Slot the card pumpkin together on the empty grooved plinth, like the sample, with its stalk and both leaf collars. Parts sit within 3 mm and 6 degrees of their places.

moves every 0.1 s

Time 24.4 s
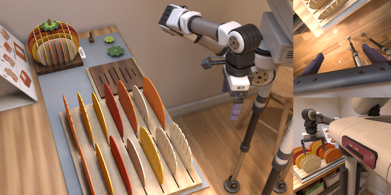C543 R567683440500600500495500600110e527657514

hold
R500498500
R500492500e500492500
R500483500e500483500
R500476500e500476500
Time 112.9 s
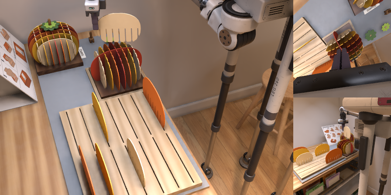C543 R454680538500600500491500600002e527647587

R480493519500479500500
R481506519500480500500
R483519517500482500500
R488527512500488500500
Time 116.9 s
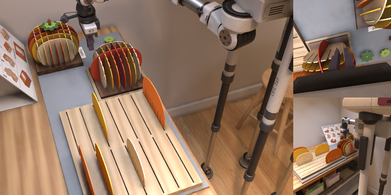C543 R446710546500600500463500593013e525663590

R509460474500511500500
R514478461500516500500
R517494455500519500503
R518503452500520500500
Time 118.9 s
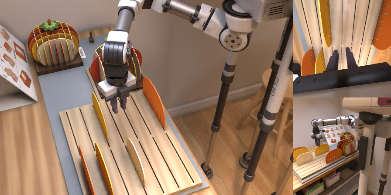C543 R483707454501600500583499556021e500648545

R518505455499519500500
R515503462500516500500
R510502472500512501500
R505501485
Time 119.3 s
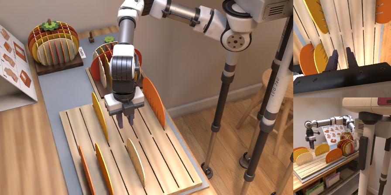C543 R489708440500600500592500538024e497646531

R502501495499502500500
R500500500
R500500501500500500500
hold
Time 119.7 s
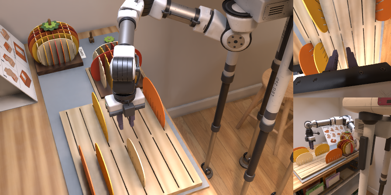C543 R489708439500600500593500537024e497647530

R500500500
hold
hold
R500509500
R500518500
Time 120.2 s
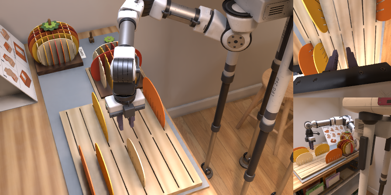C543 R489710439500600500593500537024e497647530

R500526501
R500528500
R500529500
R500528500
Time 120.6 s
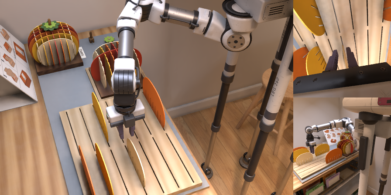C543 R489720439500600500593500537024e496652529

R500526501
R500522500
R500513500
hold
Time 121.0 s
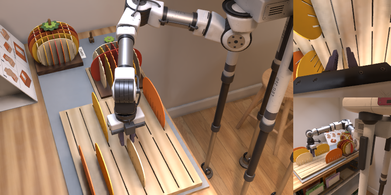C543 R489729440500600500593500538024e495656529

hold
R500499500500501500476
hold
hold
hold
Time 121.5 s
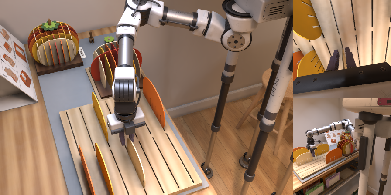C543 R489729440500600500593500537011e495656529

hold
hold
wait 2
R500487500
R499472501500499500500
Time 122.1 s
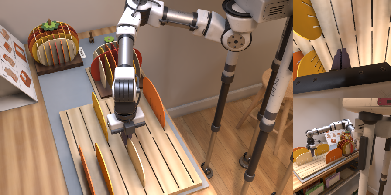C543 R489727440500600500593500537002e495655529

R498457505500497500500
R496452510500494500500
R493462520500488500500
R489477529500483500500
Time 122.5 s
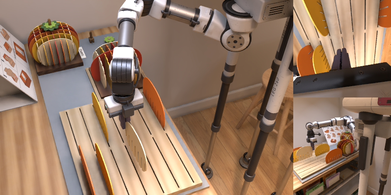C543 R487710443500600500589500545002e497648534

R488488534500480499500
R487490534500479499500
R487490534500479500500
R487490534500479500500
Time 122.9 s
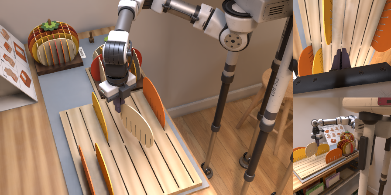C543 R482706457500600500573500568002e500648546

R487490535500479500500
R488490534501479500500
R487490534501479500500
R487490534500479500500
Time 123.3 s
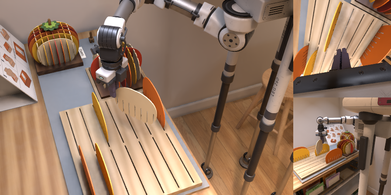C543 R477702470500600500551500586002e504649557

R487490535500479500500
R488490535500479500500
R488490534500479500500
R487490534500479500500
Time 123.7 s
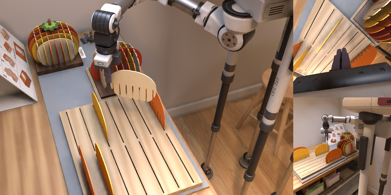C543 R471698484500600499524501597002e508651567

R487490534501479500500
R487490534501479500500
R487490534500479500500
R487490535500479500500e514498517
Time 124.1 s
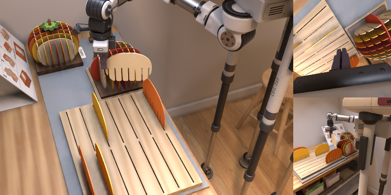C543 R466694497500600500495500600002e512652574

R488490534500479500500e515489514
R489490532501480500500e514489512
R490492526500484500500
R493495520500488500500
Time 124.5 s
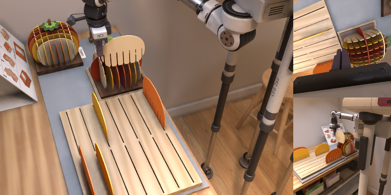C543 R461690510500600500468500595002e518650579

R496497511500493500500
hold
hold
hold
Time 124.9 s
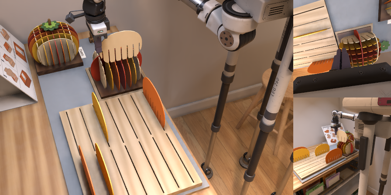C543 R460689513500600499463500593002e518650580

hold
R500506500
R500512500
R500520500
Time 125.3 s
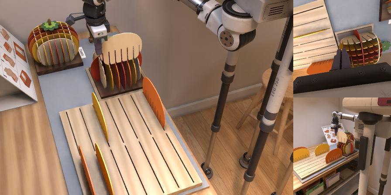C543 R460692513500600500463500593002e518651580

R500524500
R500532500
R500537500
R500541500
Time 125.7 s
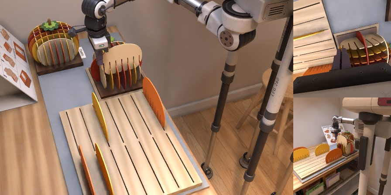C543 R460705513500600500463500593002e518657582

R500541500
R500540500
R500537500
R500528500
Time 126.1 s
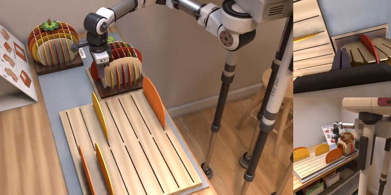C543 R460721513500600499463500593002e518665583

R500519500
R500509500
hold
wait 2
R500501500500500500511
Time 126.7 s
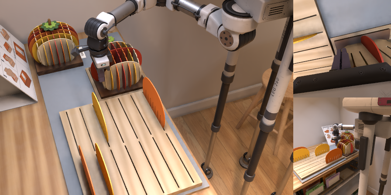C543 R460724513500600500463500593002e517667583

hold
hold
hold
hold
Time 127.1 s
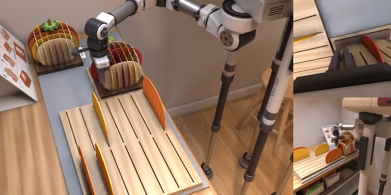C543 R460724513500600500463500593013e517667583

hold
R500487499
R500473499500502500500
R499457498501505500500
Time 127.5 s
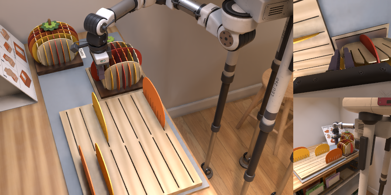C543 R460718513500600500464500593013e518665583

R499451496501509500500
R498459492500514500500
R497474490500518500503
R497489489500520500500
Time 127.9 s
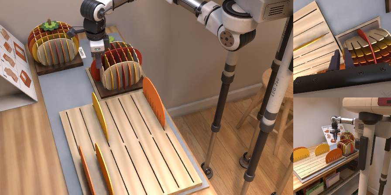C543 R459703509500600500484500599013e516656580

R497497489500521500500
R497503489500521500500
R497504489500520500500
R497503489500520500500
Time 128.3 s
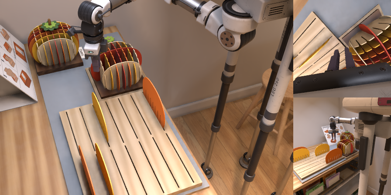C543 R458704505500600500512500599016e514654576

R497503490500521500500
R497503489500521500500
R498503489500520500503
R498503489500520500500
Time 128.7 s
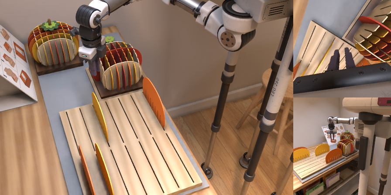C543 R457705501500600501540499592016e512653573

R497503489500520500504
R497503489499520500500
R497503489499520500505
R497503489500521500500
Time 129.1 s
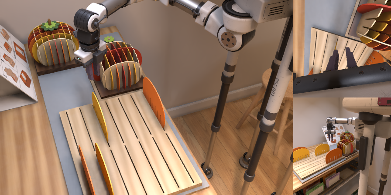C543 R456706496501600500564500577021e510653570

R497503489500521500500
R497503489500520501500
R497503489500520501500
R497503489500520500500
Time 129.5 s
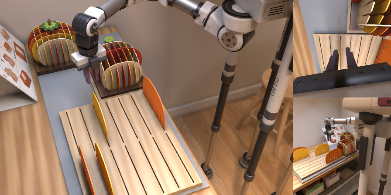C543 R455707492500600500583500556021e508652566

R498503489500519500503
R498502492500516500500
R498501494500512500500
hold
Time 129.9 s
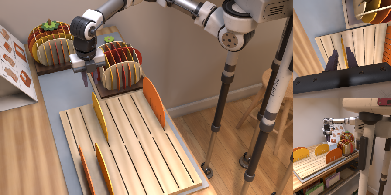C543 R454708489500600500593500538024e506651563

R500501498500502500500
hold
hold
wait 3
R500509500
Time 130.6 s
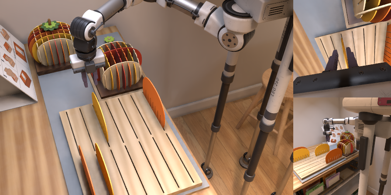C543 R454708489500600500593500537024e506651563

R500518500
R501525501
R500526501
R501525501
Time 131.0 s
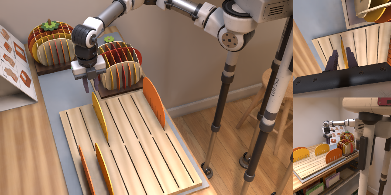C543 R454717489500600500593500537024e505655564

R500521500
R500512500
R500505500
hold
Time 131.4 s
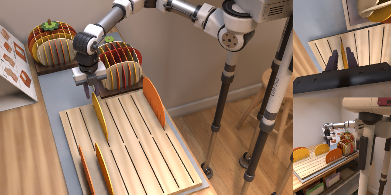C543 R454723489500600500593500537024e505658564

R500500500500500500476
hold
hold
hold
hold
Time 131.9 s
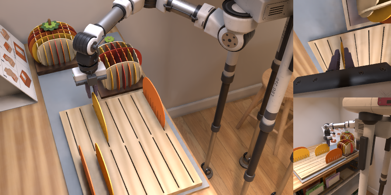C543 R454723489500600500593500537006e505658564

hold
hold
hold
R500486500
R500471501
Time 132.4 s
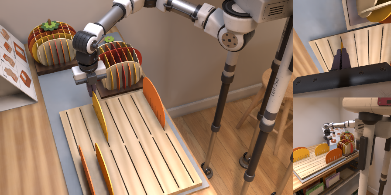C543 R454721489500600500593500537002e505657564

R500455503500497500500
R499450507500493500500
R498458514500487500500
R498472521500483500500
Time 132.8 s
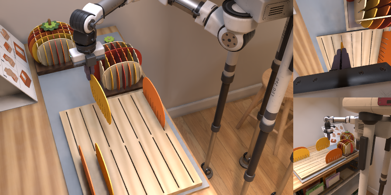C543 R454702493500600500588500548002e507649565

R498482525500480500500
R498484525500479500500
R498484525500478500500
R498483525500478499500
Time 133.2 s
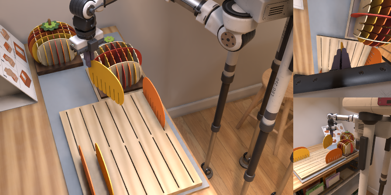C543 R453696501500600500572500569002e511648570

R497483525500479499500
R497484524500479500500
R498484524500479500500
R498483524500479500500
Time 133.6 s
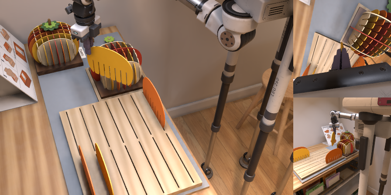C543 R452689512500600500546500589002e515647575

R498483525500479500500
R497483525500479500500
R498484525500479500500
R497483524500478500500
